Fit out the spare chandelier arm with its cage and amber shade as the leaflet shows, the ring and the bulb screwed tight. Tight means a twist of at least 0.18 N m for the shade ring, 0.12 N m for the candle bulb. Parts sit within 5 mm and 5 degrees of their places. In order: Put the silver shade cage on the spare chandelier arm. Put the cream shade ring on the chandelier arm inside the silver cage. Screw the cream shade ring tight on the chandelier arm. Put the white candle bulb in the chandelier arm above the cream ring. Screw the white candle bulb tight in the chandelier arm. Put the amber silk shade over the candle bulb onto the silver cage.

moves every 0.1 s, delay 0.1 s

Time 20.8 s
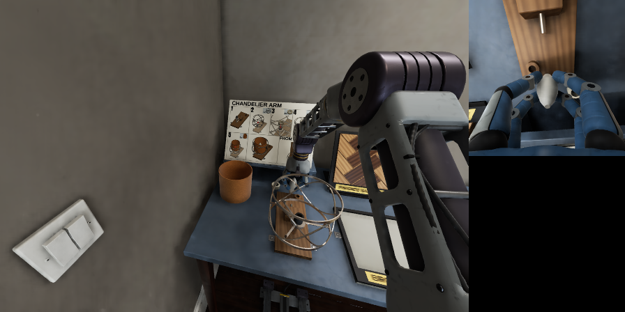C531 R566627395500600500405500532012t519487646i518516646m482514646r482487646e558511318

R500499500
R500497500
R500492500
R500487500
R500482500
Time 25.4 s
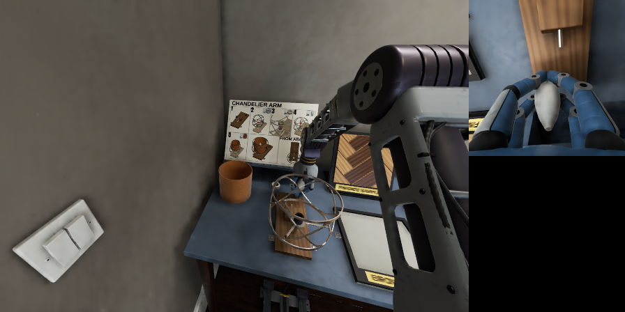C531 R571628388499600496405500532000t519495647i518508646m482506647r482494647e561509316

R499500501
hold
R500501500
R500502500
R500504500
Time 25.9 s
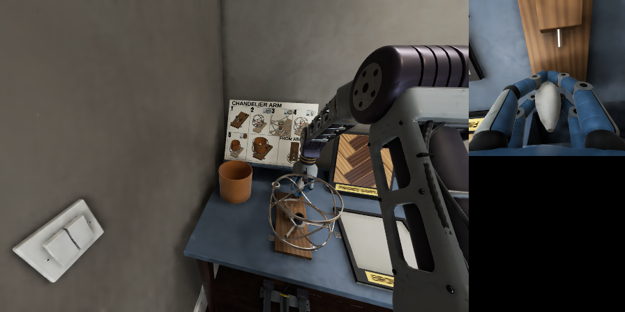C531 R571628388499600496405500532000t519496646i518507646m482505647r482494647e561509316

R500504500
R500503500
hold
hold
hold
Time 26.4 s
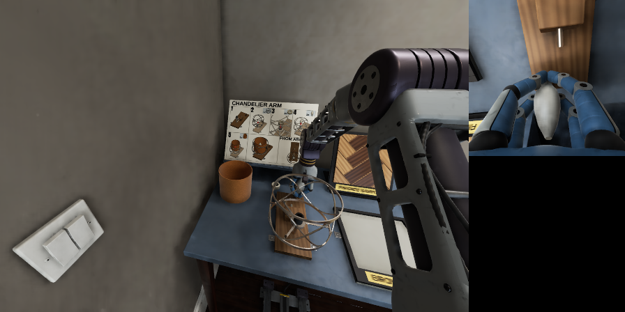C531 R571630388499600496405500532000t519496646i518507646m482505647r482494647e561510316

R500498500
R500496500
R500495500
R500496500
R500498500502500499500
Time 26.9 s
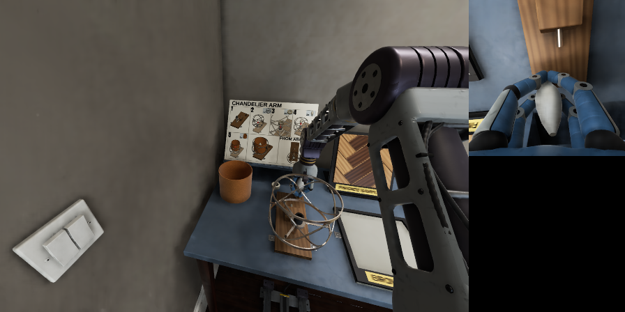C531 R571629388499600496405500532000t519496646i518507646m482505647r482494647e561509316

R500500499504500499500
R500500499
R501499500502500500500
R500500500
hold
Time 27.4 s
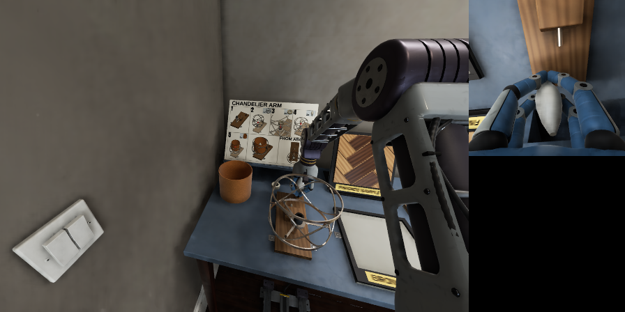C531 R571628388500600500405499532000t519496646i518507646m482505647r482494647e561507314

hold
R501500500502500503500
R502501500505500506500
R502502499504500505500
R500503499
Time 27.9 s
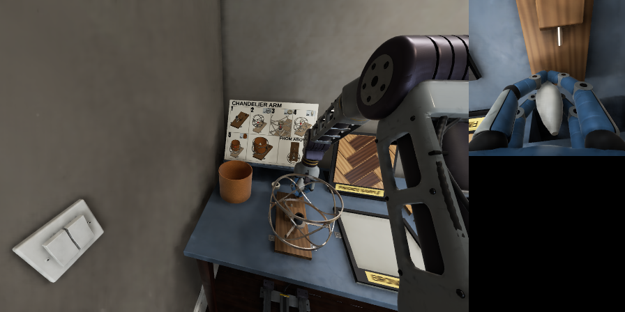C531 R571628388495600504405494532000t519496646i518507646m482505647r482494647e563506313

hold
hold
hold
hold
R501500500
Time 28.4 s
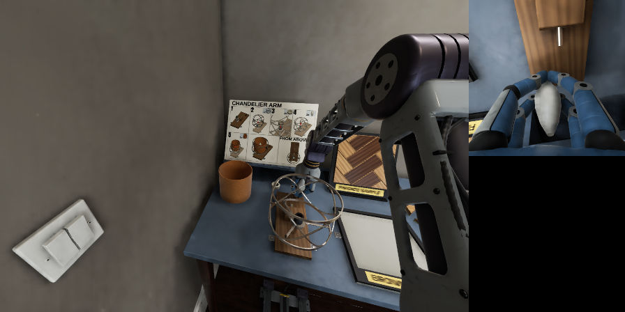C531 R571629388493600505406492532000t519496646i518507646m482505647r482494647e563506313

R501501500
R501503500
R500504500
R500504500
hold
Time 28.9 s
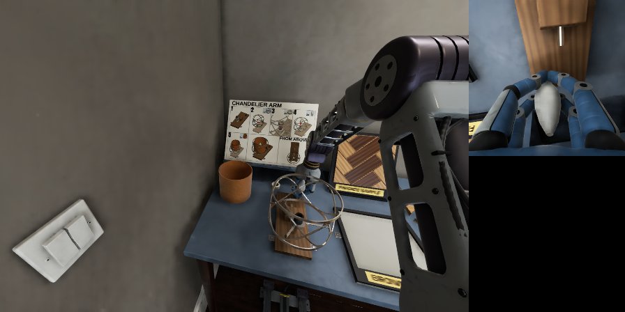C531 R571630388493600505406492532000t519496646i518507646m482505647r482494647e563507314

hold
hold
R500503500
R499505500
R499505500
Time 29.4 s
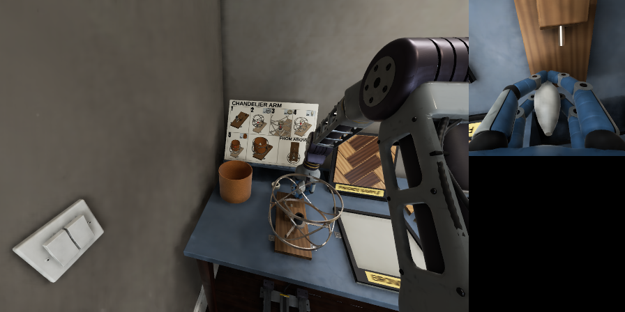C531 R571632388493600505406492532000t519496646i518507646m482505647r482494647e563508314

R500504500
hold
hold
hold
Rt499506497i500490495m500489494r500511495
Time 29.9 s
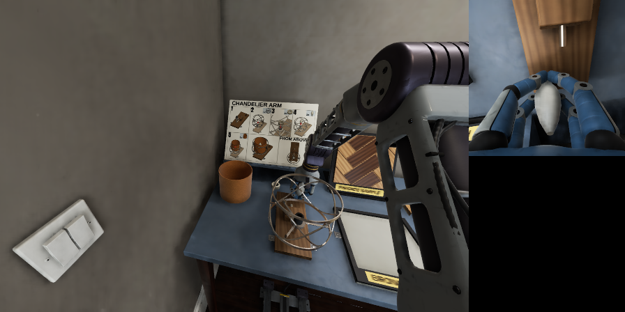C531 R571633388493600505405492532000t519496646i518507646m482505647r482494647e564508315

Rt499493499i500503498m500503498r500497498
Rt500482500i500517500m500519500r500482500
Rt500477500i500523501m500524500r500477500
Rt500480501
Rm500512500
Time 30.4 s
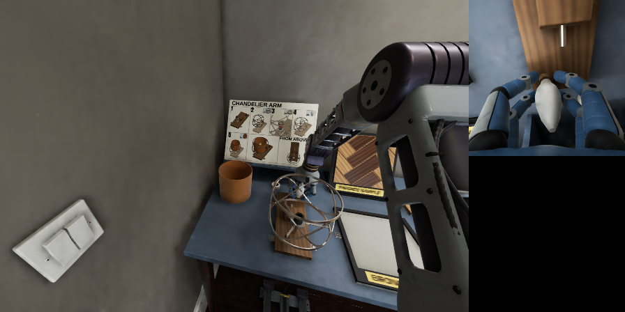C531 R571633388493600505405492532036t518474646i518526647m482525647r482475647e564508315

Rt500496500r500495500
hold
R500493500501499499500
R500481500502499498500
R500467501503499498500
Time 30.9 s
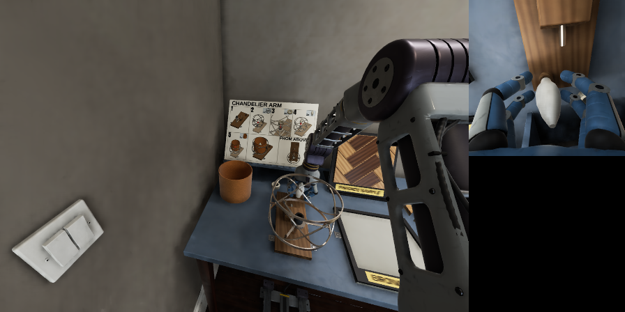C531 R571631388494600506405493531044t518470647i518530647m482530647r482470647e563508314

R500457501503498498500
R497452503503498498500
R492453506503499498500
R482464513503499497500
R470480522503498497500
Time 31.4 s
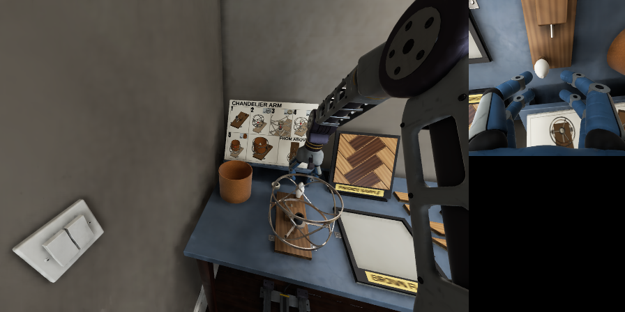C531 R569607390498599512404495528044t518470647i518530647m482530647r482470647e560496304

R466500527502498498500
R469519526503499498500
R477534523503499497500
R486542519503498498500
R492542514504498498500
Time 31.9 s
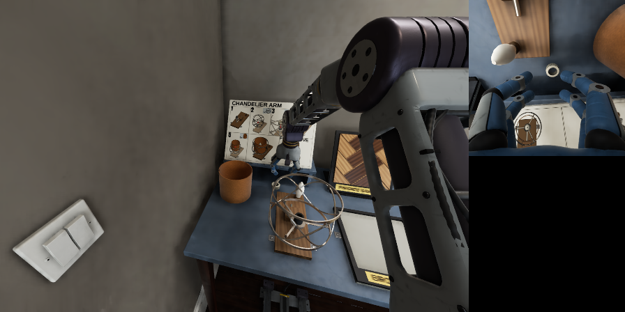C531 R554617405503598517403499525044t518470647i518530647m482530647r482470647e551506314

R495534511504498498500
R496524507503499498500
R498516504
R499508502
hold
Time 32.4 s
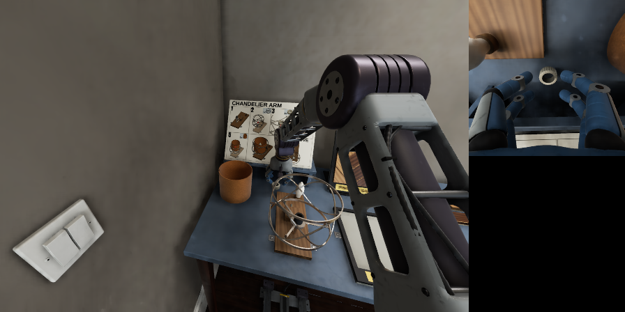C531 R552629408505598521403500523044t518470647i518530647m482530647r482470647e549512319

hold
hold
R500509504t500501500i500498500m500498500r500502500
R499519508t500505499i500492498m500493498r500507498
R500522508t500501500i500498500m500498500r500501500
R500518506t500502499i500496499m500497499r500503499
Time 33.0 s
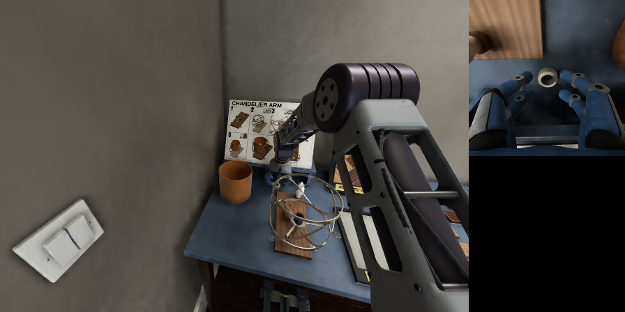C531 R552633410505598521403500523040t518471646i518528647m482528646r482472646e549516321

R501514504t500499501i500503501m500502501r500498501
R501509503
R501504502
hold
Rm500501500
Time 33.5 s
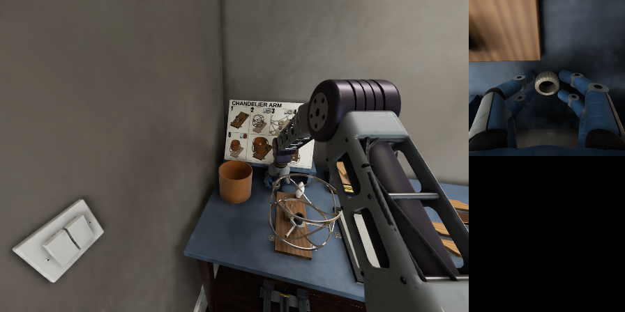C531 R552640413505598522403500523039t518472647i518528647m482527647r482472647e549521325

Rt500503500i500498500m500498500r500502500
Rt500506500i500495500m500495500r500505500
hold
Rt500506500i500495500m500495500r500505500
Rt500506500i500495500m500495500r500505500
Rt500506500i500495500m500495500r500505500
